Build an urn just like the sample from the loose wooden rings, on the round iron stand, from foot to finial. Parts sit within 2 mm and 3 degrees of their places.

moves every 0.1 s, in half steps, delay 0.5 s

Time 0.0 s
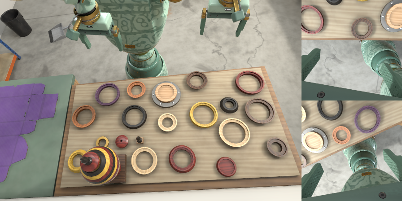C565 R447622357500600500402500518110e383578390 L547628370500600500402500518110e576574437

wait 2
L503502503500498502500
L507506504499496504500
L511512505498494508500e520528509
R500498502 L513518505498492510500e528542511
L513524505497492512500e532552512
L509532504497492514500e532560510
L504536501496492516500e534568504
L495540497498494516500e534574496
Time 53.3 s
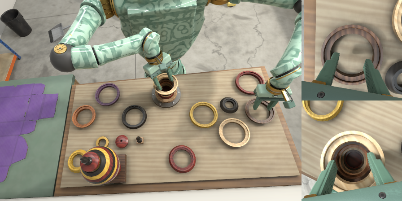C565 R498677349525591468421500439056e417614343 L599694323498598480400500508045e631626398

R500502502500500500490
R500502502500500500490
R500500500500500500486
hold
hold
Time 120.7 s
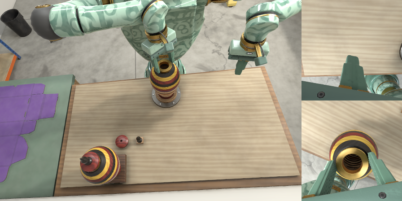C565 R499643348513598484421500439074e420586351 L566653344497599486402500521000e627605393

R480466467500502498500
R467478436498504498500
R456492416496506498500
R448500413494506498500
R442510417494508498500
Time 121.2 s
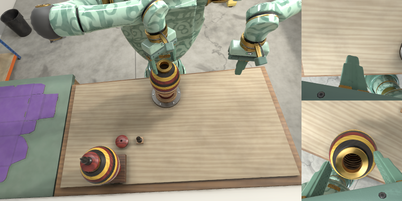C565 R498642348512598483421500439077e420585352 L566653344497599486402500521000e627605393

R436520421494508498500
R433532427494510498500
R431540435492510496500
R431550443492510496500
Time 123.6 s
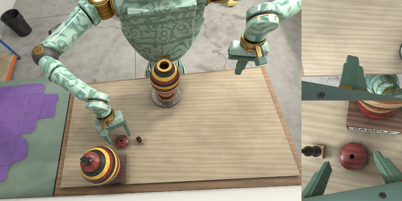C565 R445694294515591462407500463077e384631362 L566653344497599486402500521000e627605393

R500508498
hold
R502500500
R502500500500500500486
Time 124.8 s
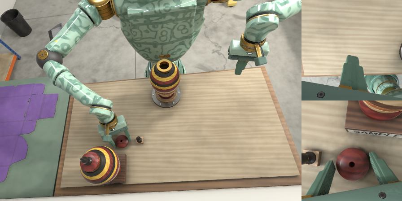C565 R446700291515591462407500463063e386634360 L566653344497599486402500521000e627605393

hold
R500500502
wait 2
R504478506
R508454510
R515430519500496500500
R523416527500494500500
R529408531500494500500
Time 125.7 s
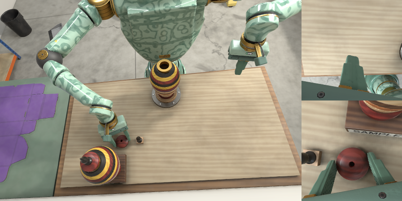C565 R446700291515591462407500463057e386634360 L566653344497599486402500521000e627605393

R532408536500494500500
R536410540502492500500
R538412542502490500500e508448494
R540414544500490500500e508446496
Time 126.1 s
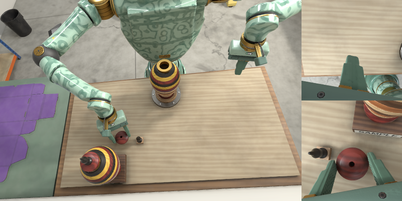C565 R449689294516591462408500462057e385630360 L566653344497599486402500521000e627605393

R542418546500490500500
R546422550502490500500
R550424554502490500500
R551428556500490500500
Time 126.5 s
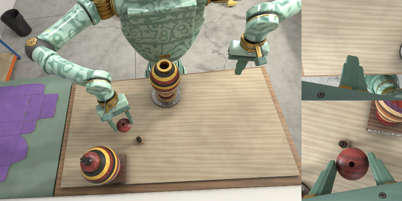C565 R456670302518591463410500457057e385621360 L566653344497599486402500521000e627605393

R555434561500490500500
R559442565500490500500
R561450567500492500500
R563462571502492500500
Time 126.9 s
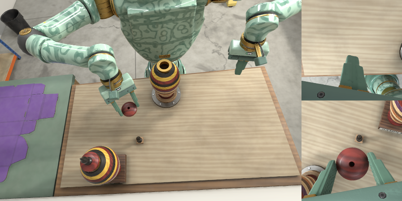C565 R465653312520591465413500450057e387610359 L566653344497599486402500521000e627605393

R567472573502492500500
R567486573500492500500
R565496571500492500500
R553504561
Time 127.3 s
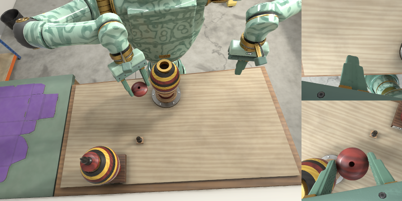C565 R477639325523591466417500444057e394599357 L566653344498599486402500521000e627605393

R540508546
R521506525500498498500
hold
hold
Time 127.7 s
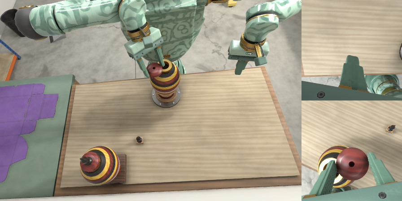C565 R491634340524591467420499440057e405588356 L566653344498599486402500521000e627605393

hold
R500506500
R500512500
R500512500
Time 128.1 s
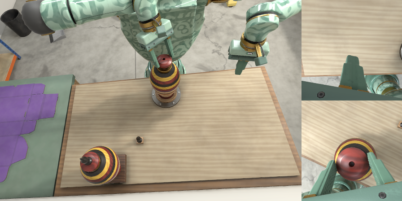C565 R499635349525591468421500438057e414583354 L566653344497599486402500521000e627605393

R500510500
R500510502
R498510502
R498508502
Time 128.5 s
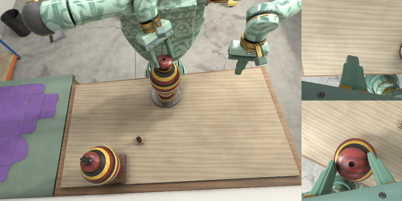C565 R499636348525591468421500438057e414584354 L566653344497599486402500521000e627605393

R500504500
R500504500
hold
R500502502
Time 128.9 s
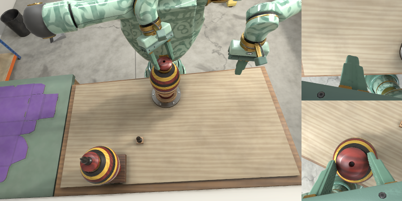C565 R499639348525591468421500438057e414585353 L566653344497599486402500521000e627605393

hold
hold
hold
R500500500500500500521
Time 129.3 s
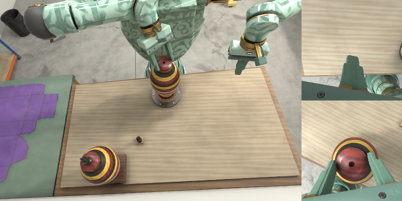C565 R499640348525591468421500438057e414586353 L566653344497599486402500521000e627605393

hold
hold
hold
R496488506
R491468512
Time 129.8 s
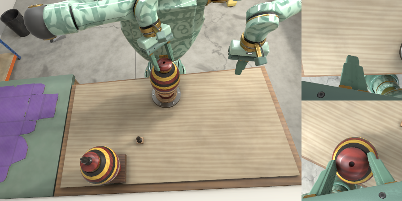C565 R499640348525591468421500438059e414586353 L566653344497599486402500521000e627605393

R488460497
R492464468502502502500
R491480436504504502500
R488496411504506502500
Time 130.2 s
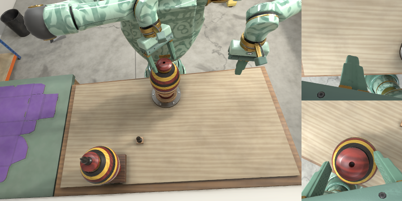C565 R499640348525591468421500438078e414586353 L566653344497599486402500521000e627605393

R482514403504506504500e493542480
R476530409506506504500
R470544415506508504500
R466556422506508504500
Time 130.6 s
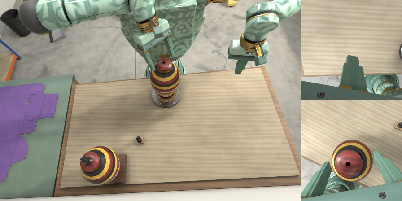C565 R497633344524592468421500439078e412583355 L566653345497599486402500521000e627605393

R463564430504508504466
R461572440506510504500
R458578446506510504500
R456580452506508504500
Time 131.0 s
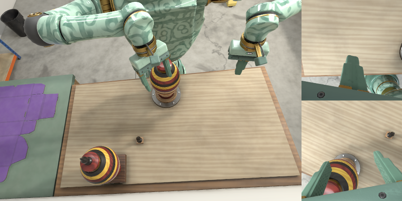C565 R492637324521594472418501443078e410591351 L566653344497599486402500521000e627605393

R456580456506508504500
R456582460506508504500
R454582464504508502500
R451580468502506502500
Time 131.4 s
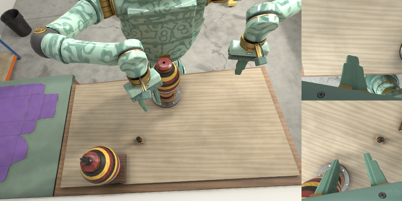C565 R484652310516596476414501448044e408602348 L566653344497599486402500521000e627605393

R455572474502504502500
R465554480502504502500
R475534487
hold
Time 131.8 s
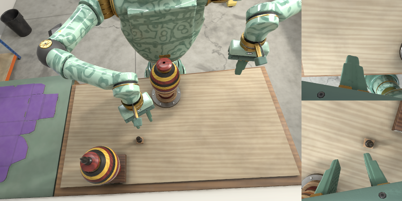C565 R475670300511597480412501453044e406613347 L566653344497599486402500521000e627605393

hold
hold
hold
R502520496
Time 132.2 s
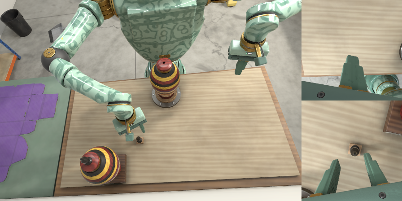C565 R466684295509598481410500456044e403622348 L566653344497599486402500521000e627605393

R504540492
R506546490
R504538492500500500500
R502526496
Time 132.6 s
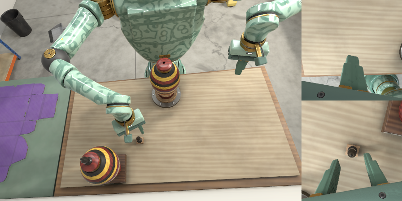C565 R465685295509598481410500456044e403623348 L566653344497599486402500521000e627605393

R502516498
hold
hold
R498498500500500500480
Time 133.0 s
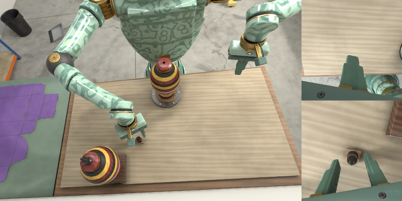C565 R466693293509598481410500456044e405627347 L566653344497599486402500521000e627605393

hold
hold
R500500502
R500500502500500500476
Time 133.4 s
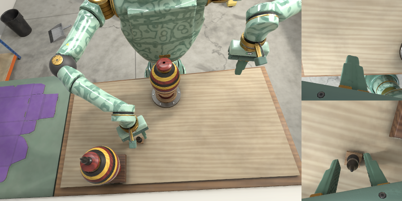C565 R466696292509598481410500456044e406629347 L566653344497599486402500521000e627605393

hold
hold
hold
hold
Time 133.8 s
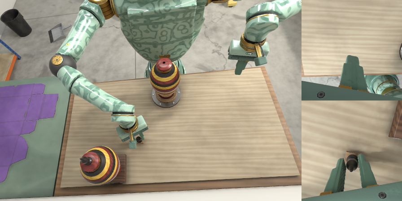C565 R466696292509598482410500456024e406629347 L566653344497599486402500521000e627605393

hold
R500478502
R502454506
R513434523500498500500
R522424539500496500500
R526414547500496500500
R526410547502494500500
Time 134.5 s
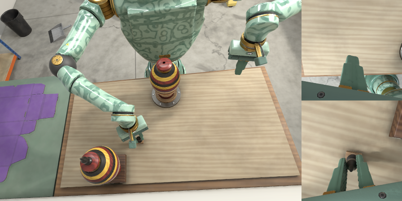C565 R466695292509598482410500456018e406629347 L566653344497599486402500521000e627605393

R528408547502492500500
R528408549500492500500
R528408551500492502500
R528410551502492500500
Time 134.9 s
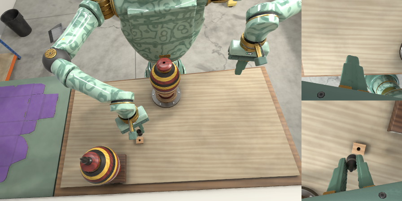C565 R469681298510598481411500455018e404622347 L566653344497599486402500521000e627605393

R532412554502492500500
R533414558502492500500
R535418562500492500500
R537422566500492500500
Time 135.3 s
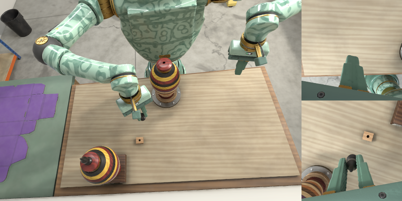C565 R475661308511598481413500450018e404610348 L566653344497599486402500521000e627605393

R539432570502492500500
R543442574502492500500
R546458580500494500500
R546476584500494500500
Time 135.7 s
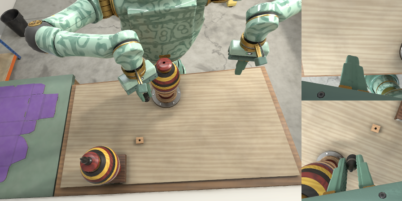C565 R482643319512598482416500445018e407597351 L566653344497599486402500521000e627605393

R539492572
R530504553502498500500
R517506527
R506502508
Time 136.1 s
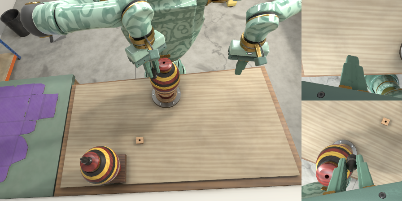C565 R491629334513598483420500441018e412585354 L566653344497599486402500521000e627605393

hold
hold
R498508500
R500514500
